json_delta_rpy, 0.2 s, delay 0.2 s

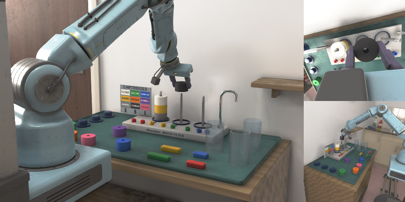R 743 5 186, 52 0 -86, 0 -100 0, 48. Base. Camera -558 -664 445, 84 50 -22, 51 -86 0

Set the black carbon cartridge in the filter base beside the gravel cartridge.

{"arm": {"position": {"x": 0.1, "y": 0.4, "z": -17.4}, "grip": 0.35}}
